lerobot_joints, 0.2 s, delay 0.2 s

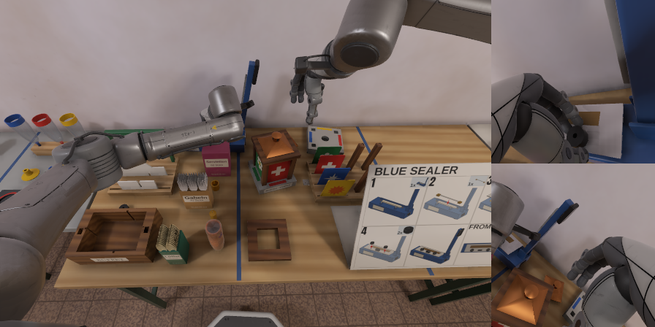R joints 85 61 -65 113 -111 76 -117, 584 -115 323, 0 0 -100, 98 19 0, 64, tips 12 11 134, 26 91 135, 7 91 136, -11 43 71. L joints 58 29 -66 86 28 -93 101, 736 128 85, 0 -1 -100, -80 -60 1, 27, tips 15 -29 135, 26 -73 136, 7 -73 136, -11 -43 71. Torso joints 760. Base. Head 2 50. Camera 134 2 654, 63 3 -77, 4 -100 0
{"right_j1.pos": 85.4, "right_j2.pos": 61.4, "right_j3.pos": -65.3, "right_j4.pos": 113.2, "right_j5.pos": -111.1, "right_j6.pos": 76.2, "right_j7.pos": -117.5, "right_grip.pos": 62, "right_thumb_x.pos": 12.0, "right_thumb_y.pos": 10.8, "right_thumb_z.pos": 134.2, "right_index_x.pos": 26.1, "right_index_y.pos": 90.8, "right_index_z.pos": 135.3, "right_middle_x.pos": 7.1, "right_middle_y.pos": 91.1, "right_middle_z.pos": 135.6, "right_ring_x.pos": -10.7, "right_ring_y.pos": 43.4, "right_ring_z.pos": 70.9, "left_j1.pos": 57.6, "left_j2.pos": 29.0, "left_j3.pos": -65.7, "left_j4.pos": 85.7, "left_j5.pos": 27.9, "left_j6.pos": -93.0, "left_j7.pos": 101.1, "left_grip.pos": 26, "left_thumb_x.pos": 15.0, "left_thumb_y.pos": -29.0, "left_thumb_z.pos": 134.6, "left_index_x.pos": 25.9, "left_index_y.pos": -72.6, "left_index_z.pos": 135.5, "left_middle_x.pos": 6.8, "left_middle_y.pos": -72.9, "left_middle_z.pos": 135.5, "left_ring_x.pos": -10.8, "left_ring_y.pos": -43.4, "left_ring_z.pos": 70.7, "t1.pos": 760.4, "forward.pos": 0.0, "left.pos": 0.0, "turn_left.pos": 0.0, "pan.pos": 2.3, "tilt.pos": 50.3}

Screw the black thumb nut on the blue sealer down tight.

{"right_j1.pos": 85.2, "right_j2.pos": 61.4, "right_j3.pos": -65.4, "right_j4.pos": 113.2, "right_j5.pos": -111.2, "right_j6.pos": 76.0, "right_j7.pos": -117.4, "right_grip.pos": 62, "right_thumb_x.pos": 11.6, "right_thumb_y.pos": 10.2, "right_thumb_z.pos": 134.1, "right_index_x.pos": 26.0, "right_index_y.pos": 90.9, "right_index_z.pos": 135.4, "right_middle_x.pos": 7.1, "right_middle_y.pos": 91.3, "right_middle_z.pos": 135.6, "right_ring_x.pos": -10.7, "right_ring_y.pos": 43.3, "right_ring_z.pos": 70.3, "left_j1.pos": 57.0, "left_j2.pos": 35.9, "left_j3.pos": -68.5, "left_j4.pos": 91.3, "left_j5.pos": 29.0, "left_j6.pos": -77.4, "left_j7.pos": 84.3, "left_grip.pos": 6, "left_thumb_x.pos": 16.1, "left_thumb_y.pos": -37.8, "left_thumb_z.pos": 132.8, "left_index_x.pos": 25.3, "left_index_y.pos": -67.1, "left_index_z.pos": 134.8, "left_middle_x.pos": 6.7, "left_middle_y.pos": -67.0, "left_middle_z.pos": 134.6, "left_ring_x.pos": -10.7, "left_ring_y.pos": -43.4, "left_ring_z.pos": 71.1, "t1.pos": 761.5, "forward.pos": 0.0, "left.pos": 0.0, "turn_left.pos": 0.0, "pan.pos": 2.4, "tilt.pos": 50.3}
